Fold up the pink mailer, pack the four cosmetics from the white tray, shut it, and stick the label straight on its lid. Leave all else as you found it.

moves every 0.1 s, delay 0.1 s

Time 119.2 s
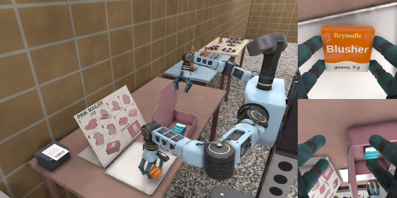C527 R554651577481592465581494442053t519465631i519535631m481534631r481465631e639622594 L504678430499600500431500428057t519537631i519464631m481463631r481536631e554615374

L530473566500528499500
L533483571500531499500e471479539
L534488574500532499500
L535491574500532500500
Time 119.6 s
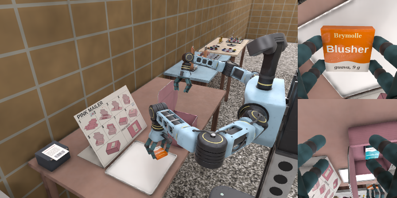C527 R554651577481592465581494442053t519465631i519535631m481534631r481465631e639622594 L513669451500600500412500452057t519537631i519464631m481463631r481536631e546609385

L535491574500533500500
L535492575501533499500
L536494575501533499500e480484565
L536495575501532499500
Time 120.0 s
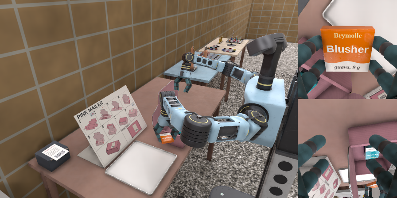C527 R554651578481592465581494442053t519465631i519535631m481534631r481465631e639622594 L524666475500600499401499486057t519537631i519464631m481463631r481536631e538603403

L536497575501532500500
L537499574501532500500
L537503574501532499500
L536509570501531499500
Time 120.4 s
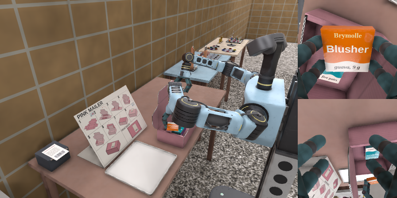C527 R554651578481592465581494442053t519465631i519535631m481534631r481465631e639622594 L535666499499600499402500522056t519537631i519464631m481463631r481536631e536601427

L529527555502524499500
L520544536502516500500
L510548518
L504541506
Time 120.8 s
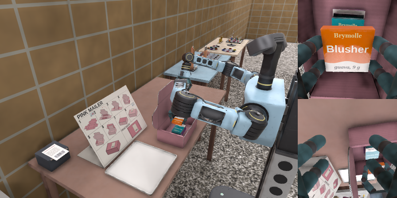C527 R555651578481592464581494442053t519465631i519535631m481534631r481465631e639622594 L544675516500600499411501546056t519537631i519464631m481463631r481536631e537607442

L502526501501502500500
hold
hold
hold
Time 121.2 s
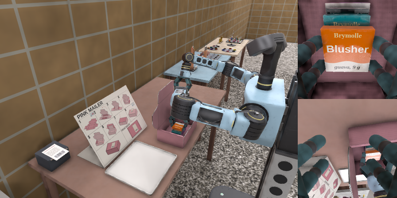C527 R554651578481592465581494442053t519465631i519535631m481534631r481465631e639622594 L545683517500600499412500548056t519537631i519464631m481463631r481536631e537610443

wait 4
L500500498
hold
hold
Lt500496499i500507499m500507499r500493499
L500500499t500499500i500499500m500501500r500501500
Lt500502500i500498500m500498500r500502500
Lt500504500i500496500m500496500r500504500
Lt500504500
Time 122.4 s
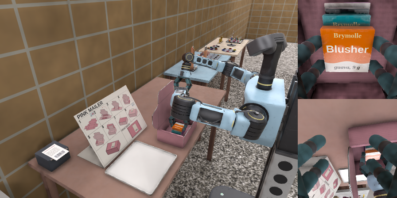C527 R555651578481591464581494442053t519465631i519535631m481534631r481465631e639622594 L545683517500600500412500548060t519538631i519462631m481462631r481538631e537610443

Lm500497500r500503500
Li500498500
Lm500499500
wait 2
L500490499
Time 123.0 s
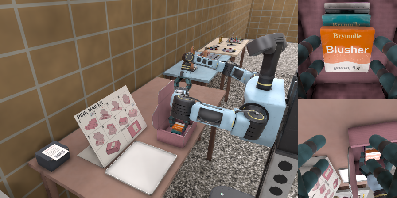C527 R555651578481591464581494442053t519465631i519535631m481534631r481465631e639622594 L545683517500600500412500548066t519541631i519459631m481459631r481541631e537610443

L500475499
L497459492501500500500e501478487
L492449479503500499500e498477470
L484452461505500497500e496481449
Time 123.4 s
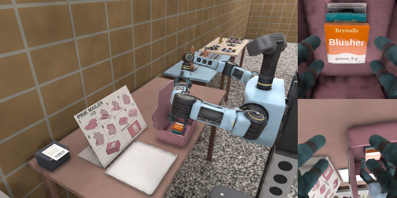C527 R555651578481591464581494442053t519465631i519535631m481534631r481465631e639622594 L544673515500600501412500548066t519541631i519459631m481459631r481541631e537605439

L476465444507500496500
L469479431509500495500
L467488425510500494500
L465491423511500493500
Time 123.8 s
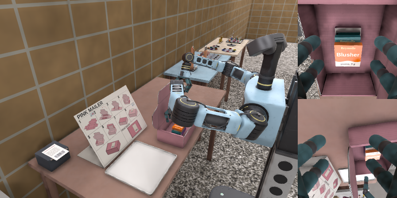C527 R554651578481591464581494442053t519465631i519535631m481534631r481465631e639622594 L534664496505599511412499548066t519541631i519459631m481459631r481541631e536604414

L464491423512500493500
L460488426513499492500
L456486431515499491500
L448483450514497491500e517509469
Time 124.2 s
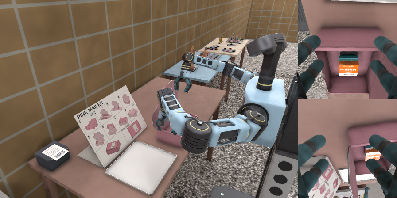C527 R555651577481591464581494442053t519465631i519535631m481534631r481465631e639622594 L521660473514596525412500547066t519541631i519459631m481459631r481541631e543611388

L440479478510493491500
L440478504506491493500
L448481520502490495500
L464486522500492497500
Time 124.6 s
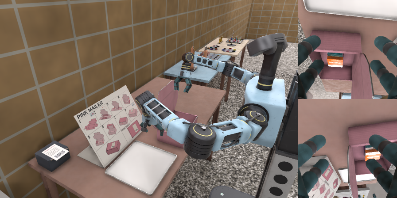C527 R554651577481592465581494442053t519465631i519535631m481534631r481465631e639622594 L505654469520591535409504541066t519541631i519459631m481459631r481541631e543611389

L481492515
L492496507
hold
hold
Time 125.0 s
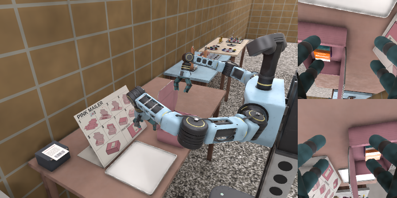C527 R555651577481592465581494442053t519465631i519535631m481534631r481465631e639622594 L498651474520591536407506536066t519541631i519459631m481459631r481541631e539609398

hold
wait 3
L502499500
hold
hold
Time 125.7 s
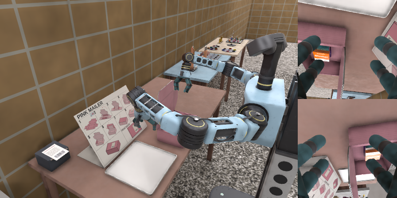C527 R554651578481592465581494442053t519465631i519535631m481534631r481465631e639622594 L498651474520591536407506536066t519541631i519459631m481459631r481541631e539609398

hold
R500499498t500505499i500495500m500495500r500505500 L501499501t500495500i500505500m500505500r500495500
R499499496t500505499 L502499502
R498499495t500505500r500505500 L503500504t500495500m500505500r500495500
R498500494t500504500i500495500m500495500r500505500 L504500506t500495500i500505500m500505500r500495500
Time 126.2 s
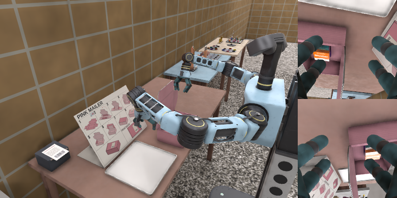C527 R554651577481592465581494442045t519470631i519531631m481530631r481469631e638622594 L498651475520591536407506536058t519537631i519463631m481463631r481537631e539609398

R497500493t500504500i500495500r500505500 L505500507t500495500i500505500m500505500r500495500
R497500491t500505500m500496500r500505500 L506499508t500495500i500505500m500505500r500495500
R496499490t500504500i500496500m500496500r500505500 L506499509t500495500i500505500m500505500r500495500
R495499489t500504500i500496500m500496500r500505500 L507499510t500495500i500505500m500505500r500495500
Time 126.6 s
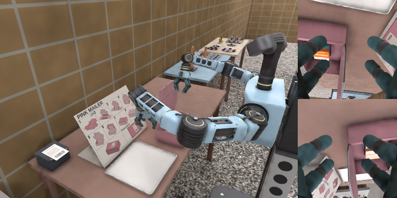C527 R553651574481592465581494442035t519475631i519527631m481526631r481474631e637622593 L499651477519591536407506536047t519531631i519468631m481468631r481532631e538609400

R494499489t500504500i500496500m500496500r500505500 L507499510t500495500i500505500m500505500r500495500
R494500488499500501500t500504500i500496500m500496500r500505500 L507500511t500495500i500505500m500505500r500495500
R495500489t500504500i500496500m500496500r500505500 L507500510t500495500i500505500m500505500r500495500
R495500489t500504500i500496500m500496500r500505500 L507499510t500495500i500506500m500505500r500495500
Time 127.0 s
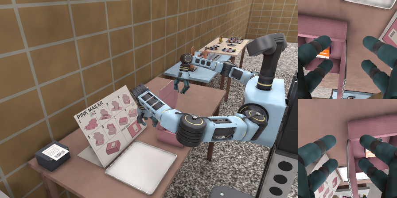C527 R551651571481591464581494442027t519479631i519523631m481522631r481479631e635622593 L501651480520591536407506536038t519526631i519472631m481472631r481527631e538608401

R495499490t500504500i500496500m500496500r500505500 L506499509t500495500i500506500m500505500r500495500
R496499491t500504500i500496500m500496500r500505500 L505499508t500495500i500506500m500505500r500495500
R497499492t500504500i500496500m500496500r500505500 L505500507t500495500i500506500m500505500r500495500
R497499493t500504500i500496500m500501500r500505500 L504500506t500495500i500506500m500505500r500495500
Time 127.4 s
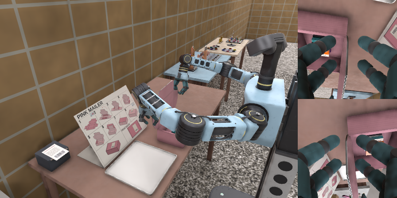C527 R549651568480591464581494442017t519484631i519518631m481517631r481485631e633623592 L503651484520591536407506536023t519519631i519480631m481479631r481521631e537608402

R498499494t500504500i500501500r500505500 L504499505t500495500i500506500m500505500r500495500
R498500495t500504500r500505500 L504499504t500495500i500506500m500505500r500495500
Rt500504500r500505500 Lt500495500i500506500m500505500r500495500
Rt500504500r500505500 Lt500495500i500506500m500505500r500495500
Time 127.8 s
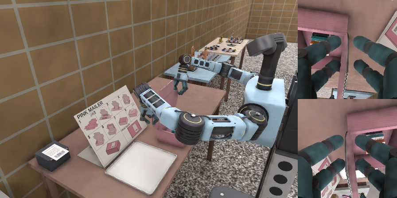C527 R548651566480591464581494442013t519489631i519518631m481519631r481491631e632623591 L504651485520591536407506536011t519513631i519486631m481484631r481516631e537608403

Rt500504500r500505500 Lt500495500i500506500m500505500r500495500
R502499499t500504500 L502499500500499500500t500495500i500506500m500505500r500495500
R506499496500503499500t500504500m500501500 L506499498499497499500t500495500i500506500m500505500r500495500
R511499493499505498500t500502499i500495499m500496499r500505498 L512499496499495498500t500495500m500505500r500495500
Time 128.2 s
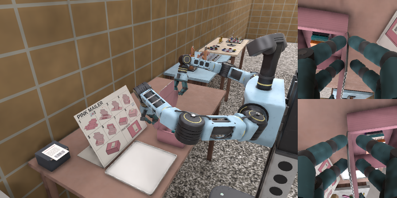C527 R548651566480591464581494441008t519494631i519519631m481520631r481494631e632623592 L504651485519591536407506535000t519507631i519493631m481489631r481510631e537608403

R516499487498509496500t500507496i500485495m500485495r500514492e510498504 L520499494498491497500m500506500r500495500
R519498481497512495500t500513492i500475489m500474489r500524485e513496505 L526499495497488495500t500499500i500503499m500502500r500499500
R519498474496518493500t500516489i500472484m500472485r500527480e510497504 L532498499496482493500t500497498i500507496m500505497r500495497e506494488
R516497468494525490500t500511493i500480489m500478489r500522485 L535498504495475490500i500507497
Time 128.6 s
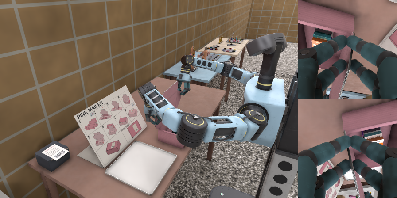C527 R553651561480591464572489431000t519499628i519509628m481513629r481499629e637622593 L511651484519592535403511523000t519506632i519493632m481493631r481510632e539608398

R511497463492537485500t500504497i500490495m500487494r500514491 L537497511492463485500i500507497
R505497458489547481500t500498501i500501500m500497499r500505498 L538497519491453481500t499490495i500517491m500513493r500481491
R499497459490547481500t500494502i500507502m500503501r500499500 L534498524491453481500t499482490i500528482m500522486r500468482
R496497465491540484500t500495502 L526498524492460484500t499479487i500532478m500527482r500463477
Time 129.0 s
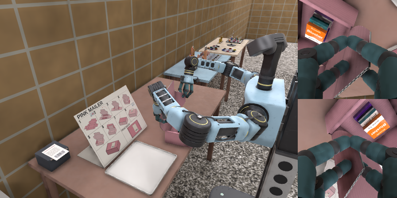C527 R555650550480591465531472409000t519496628i519511628m481518631r481497629e636621593 L522650488519592536407528476000t519505630i519495631m481496629r481513632e540605397

R495499475493525490500t500499500i500500499m500492497r500507498 L517499519495474489500
R496500485495512495500t500510495i500485493m500478490r500522489 Lm500525483
Rt500518490i500473485m500469483r500536479
Rt500515491i500477487m500471483r500537477
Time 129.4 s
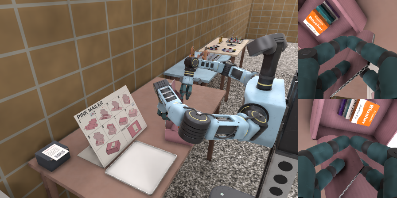C527 R554650545480592466504466406000t519498627i519509627m481515631r481488632e633620592 L525650491518592536418534454000t519505630i519495631m481497629r481513632e540603399

R499501493498497501500t500508496i500488494m500480489r500531484
Rt500501500i500497499m500490495r500522491
Rt500494502i500507502m500500498r500512496
Rt500494502i500508502m500501499r500512497
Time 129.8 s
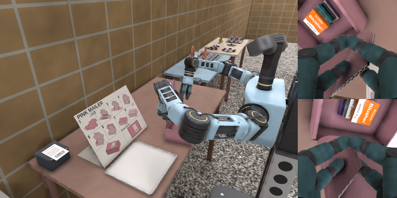C527 R554649545480592467503467406000t519496628i519510628m481515631r481487632e633620592 L526650491518591536419535453000t519505630i519495631m481497629r481513632e540603399

Ri500507502
Rt500506497i500491496m500487494r500524490
Rt500515492i500477489m500475487r500535481
Rt500518490i500474486m500471483r500538477
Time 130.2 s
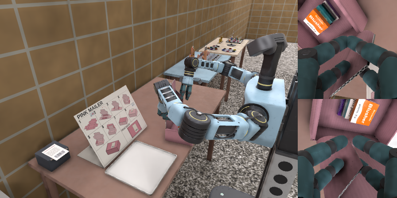C527 R554650545480592467503467406000t519497627i519509627m481515631r481487632e633620592 L526650491518591536419535453000t519505630i519495631m481497629r481513632e540603399

Rt500511494i500483491m500476486r500535480
Rt500504498i500493496m500485492r500527487
Rt500497502i500503501m500495497r500518494
Rt500493503i500509503m500501499r500512497
Rm500501499
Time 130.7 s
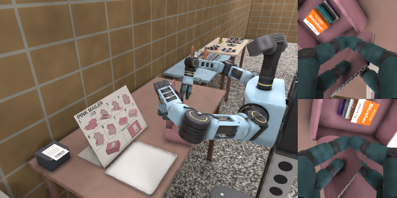C527 R554649545480592467503467406000t519496628i519510627m481515631r481487632e633620592 L526650491518591536419535453000t519505630i519495631m481497629r481513632e540603399

Rt500498501i500503501m500497498r500515496
Rt500509495i500487494m500484492r500527488 L503500505
Rt500518491i500475487m500473485r500537479
Rt500517490i500475486m500472483r500539476
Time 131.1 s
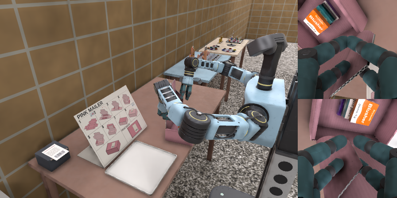C527 R554649545480592467503467406000t519496627i519510627m481515631r481487632e633620592 L526650491518591536419535453000t519505630i519495631m481497629r481513632e540603399

Rt500509495i500485492m500478487r500534481
Rt500502499i500495498m500487494r500526489
Rt500496502i500505502m500497498r500516495
Rt500493503i500509503m500501499r500512497
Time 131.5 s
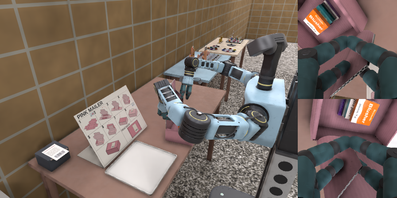C527 R554649545480592467502467406000t519498627i519509627m481514630r481487632e633620592 L526650491518591536419535453000t519505630i519495631m481497629r481513632e540603399

Rm500501499
Rt500503499i500496499m500491496r500521492
Rt500513493i500481491m500479489r500532483
Rt500518489i500473485m500471483r500539476
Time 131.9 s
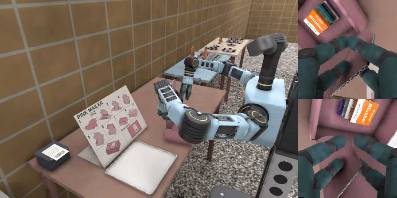C527 R554649545480592467503467406003t519494629i519513628m481515631r481487632e633620592 L526650491518591536419535453000t519505630i519495631m481497629r481513632e540603399

Rt500514492i500479488m500472483
Rt500508496i500487493m500479488r500534482
Rt500501500i500496498m500488494r500525489
Rt500495502i500506502m500498498r500516495
Rt500493503i500509503m500501499r500513497
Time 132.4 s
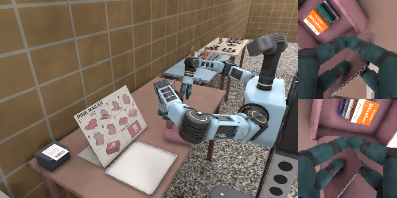C527 R554649545480592467503467406000t519497627i519509627m481514630r481486632e633620592 L526650491518591536419535453000t519505630i519495631m481497629r481513632e540603399

hold
Rt500503499i500496499m500491496r500521492
Rt500513493i500481491m500479489r500533483
Rt500519489i500473485m500472483r500539476
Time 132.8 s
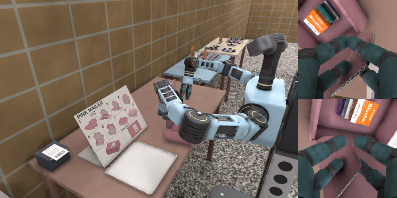C527 R554649545480592467503467406003t519494629i519513628m481515631r481486632e633620592 L526650491518591536419535453000t519505630i519495631m481497629r481513632e540603399

Rt500514492i500479488
Rt500508496i500487493m500479488r500534482
Rt500501500i500496499m500488495r500525490
Rt500495502i500506502m500498498r500516495
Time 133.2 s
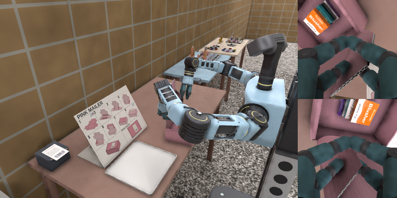C527 R554649545480592467503467406000t519498627i519508626m481514630r481486632e633620592 L526650491518591536419535453000t519505630i519495631m481497629r481513632e540603399

Rt500493503i500509503m500501500r500513497
hold
Rt500503499i500496499m500491496r500522492
Rt500513493i500481491m500478489r500533483
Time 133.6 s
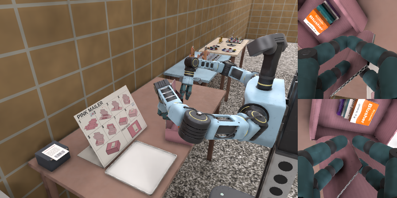C527 R554649545480592467503466406008t519491629i519516629m481516631r481486632e633620592 L526650491518591536419535453000t519505630i519495631m481497629r481513632e540603399

Rt500519490i500473485m500471483r500539476
Rt500514492i500479488m500472483
Rt500508496i500487493m500479488r500534482
Rt500501499i500496498m500489494r500526489
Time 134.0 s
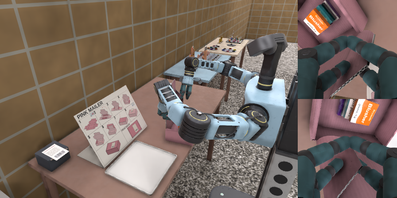C527 R554649545480592467503467406000t519498626i519508626m481513630r481486632e633620592 L526650491518591536419535453000t519505630i519495631m481497629r481513632e540603399

Rt500495502i500506502m500499498r500516495
Rt500493503i500509503m500501499r500513496
hold
Rt500501500i500498500m500493497r500519493
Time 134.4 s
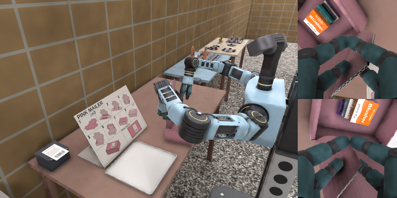C527 R554649545480592467503467406005t519493629i519514628m481516631r481486632e633620592 L526650491518591536419535453000t519505630i519495631m481497629r481513632e540603399

Rt500512494i500483492m500480490r500531485
Rt500519489i500473485m500471483r500539476
Rt500515491i500477487
Rt500509495i500485492m500477487r500536480
